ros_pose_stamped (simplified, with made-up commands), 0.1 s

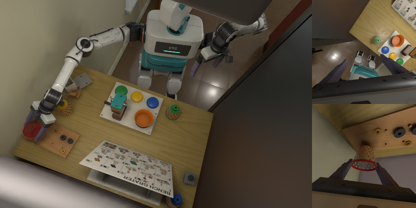R 660 -695 102, 48 -51 -71, 72 69 -1, 90. L 341 140 359, 0 0 -100, 50 -87 0, 128. Base. Camera 923 -182 1171, -41 10 -91, -5 99 13
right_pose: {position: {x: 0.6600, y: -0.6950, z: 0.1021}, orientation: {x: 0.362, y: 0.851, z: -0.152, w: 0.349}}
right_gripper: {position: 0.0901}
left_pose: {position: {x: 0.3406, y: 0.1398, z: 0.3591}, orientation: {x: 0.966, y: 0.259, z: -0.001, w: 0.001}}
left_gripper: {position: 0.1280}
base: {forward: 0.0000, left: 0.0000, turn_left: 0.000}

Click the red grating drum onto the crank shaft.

right_pose: {position: {x: 0.6561, y: -0.6790, z: 0.1281}, orientation: {x: 0.338, y: 0.861, z: -0.168, w: 0.342}}
right_gripper: {position: 0.0752}
left_pose: {position: {x: 0.3407, y: 0.1400, z: 0.3591}, orientation: {x: 0.966, y: 0.259, z: -0.001, w: 0.001}}
base: {forward: 0.0001, left: 0.0000, turn_left: 0.000}
